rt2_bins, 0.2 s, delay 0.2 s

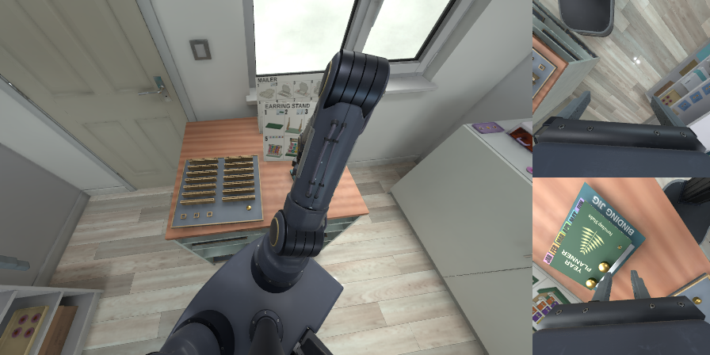R 221 -478 89, -1 0 -100, -20 98 0, 34. L 471 358 301, 0 0 -100, 0 100 0, 110. Base. Head -46 56. Camera 21 -52 755, 39 -40 -83, -72 -69 0

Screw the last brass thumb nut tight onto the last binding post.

0 135 161 124 129 127 154 177 128 128 128 128 128 128 0 128 128 128 128 128
